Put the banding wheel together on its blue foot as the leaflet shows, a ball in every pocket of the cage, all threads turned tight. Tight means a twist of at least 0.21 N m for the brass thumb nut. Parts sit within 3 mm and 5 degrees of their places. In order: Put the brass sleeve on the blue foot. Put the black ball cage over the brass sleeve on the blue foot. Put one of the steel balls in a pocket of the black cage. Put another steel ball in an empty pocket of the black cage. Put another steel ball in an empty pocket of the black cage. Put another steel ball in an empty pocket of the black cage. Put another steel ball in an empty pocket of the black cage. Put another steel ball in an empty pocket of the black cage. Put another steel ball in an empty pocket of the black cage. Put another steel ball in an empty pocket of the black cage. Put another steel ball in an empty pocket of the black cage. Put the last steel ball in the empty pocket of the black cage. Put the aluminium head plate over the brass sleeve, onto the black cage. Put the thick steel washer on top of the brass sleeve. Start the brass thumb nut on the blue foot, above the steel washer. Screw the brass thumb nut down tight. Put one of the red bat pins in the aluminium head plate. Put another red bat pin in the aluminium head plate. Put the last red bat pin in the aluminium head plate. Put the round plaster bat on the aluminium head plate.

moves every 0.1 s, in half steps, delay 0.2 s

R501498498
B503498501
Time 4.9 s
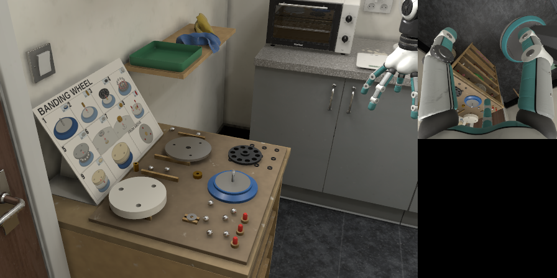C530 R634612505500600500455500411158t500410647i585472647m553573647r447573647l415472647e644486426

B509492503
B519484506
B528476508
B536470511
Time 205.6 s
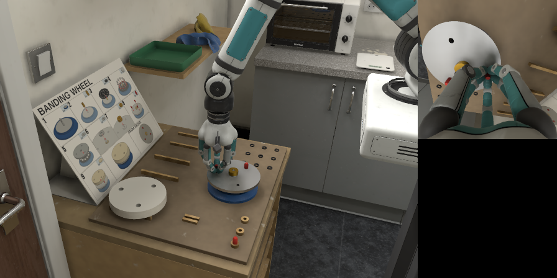C530 R510657484500600500445500584010t500487647i513496647m508511647r493511647l489496648e560505478

Rt500492499i508497499m505507499r495506499l491497499
Rt500493500i506498500m504506500r496505500
R503498500t500497501i502499501m502503501r498503501l496499501
Rm500500501l500500501
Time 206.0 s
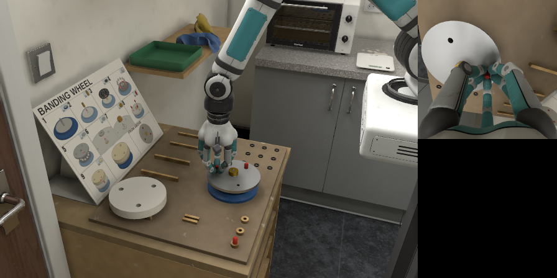C530 R510657484500600500445500584021t500481646i518494646m511515645r490514646l483495646e560506478

Rt500501500i499500500r501499500
Rt500505498i494502497m496495497r504495497l506502497
Rt500507497i491503496m495493496r505493496l508503496
Rt500499501i501500501m500501501r499501501l499500501
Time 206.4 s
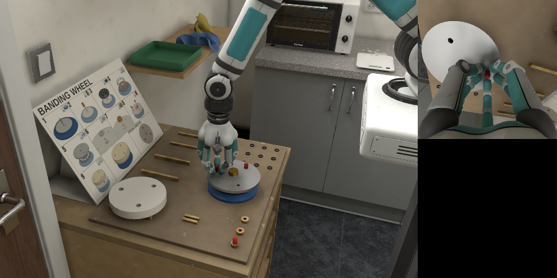C530 R510657484500600500445500584023t500481647i518494647m512516646r489515647l481494647e560505477

Rr497504502
Rl496498502
hold
hold
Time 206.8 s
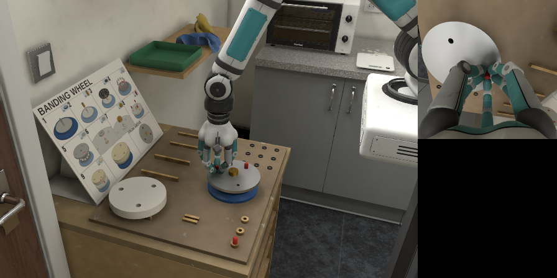C530 R510657484500600500445500584019t500482646i516495646m510514646r490514646l483495646e560506477

Rt500498500
R503492503
R503480503
R504466490500496500500
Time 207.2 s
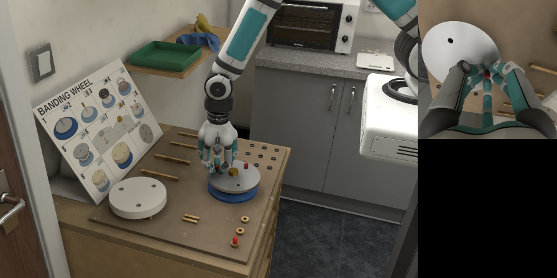C530 R510657484500600500445500584022t500481647i518494647m511516647r488516646l482494647e560505477

R508456469500488500500t500501500
R512462442500482500500t500499500i502499500m501501500r499501500l498500500
R516480418500476500500
R517494405500472500500
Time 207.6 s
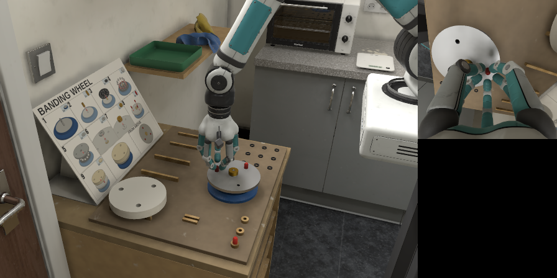C530 R510650481500600500441500581023t500480647i518494647m511516647r488516646l482494647e564501475

R518498401500472500500
R518498401497474500500
R518498401497472500500
R520500402500472500500
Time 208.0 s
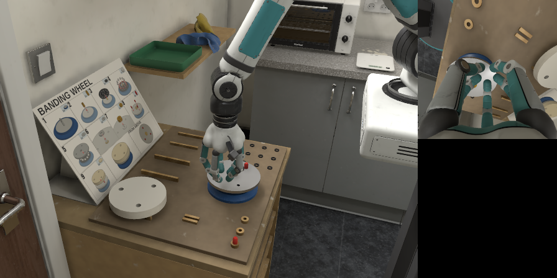C530 R513648461500600501427500568026t500479647i520494647m512517647r488517646l480494647e567498464

R520500399500474500500
R518508404497474500500
R515520412497474500500
R512528433500478500500
